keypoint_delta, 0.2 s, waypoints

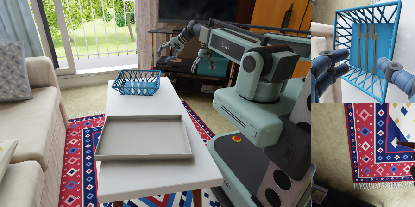R 323 489 1292, 0 100 0, -95 0 -31, 126, tips 0 -75 146, 12 74 147, -12 74 147. L 48 360 1165, -64 72 26, 75 66 2, 38, tips 0 28 146, 12 -27 147, -12 -27 147. Camera 991, 0 51 86, 100 0 0

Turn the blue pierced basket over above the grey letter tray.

R500546500 L499546501506504499498499499t500500500i500500500m500500500
